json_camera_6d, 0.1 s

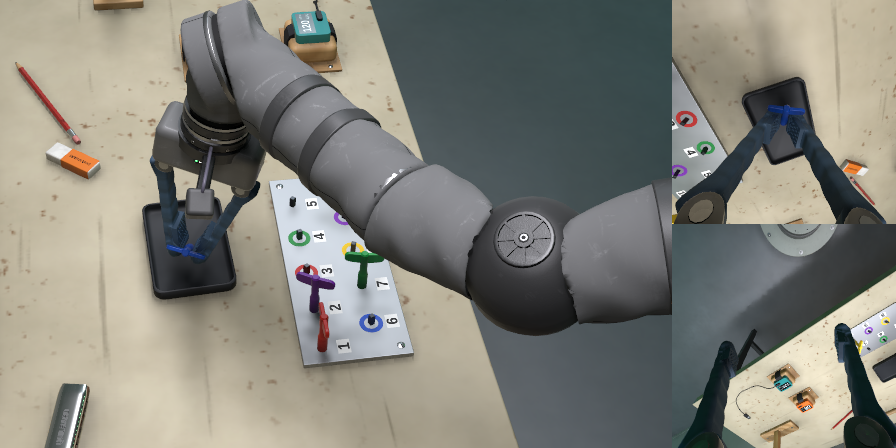R 200 -297 1200, -4 70 72, -30 67 -68, 124. L -149 19 1143, -23 66 72, -95 -32 -2, 8. Camera 1678, 5 -70 -72
{"right": {"position": [0.200, -0.297, 1.200], "rotation": [0.954, 0.242, -0.177, -0.297, 0.675, -0.676], "gripper": 0.124}, "left": {"position": [-0.149, 0.019, 1.143], "rotation": [-0.218, 0.683, -0.697, -0.948, -0.317, -0.015], "gripper": 0.008}}

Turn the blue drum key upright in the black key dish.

{"right": {"position": [0.200, -0.297, 1.199], "rotation": [0.954, 0.242, -0.176, -0.296, 0.675, -0.676], "gripper": 0.124}, "left": {"position": [-0.149, 0.014, 1.146], "rotation": [-0.320, 0.522, -0.791, -0.902, -0.424, 0.084], "gripper": 0.007}}
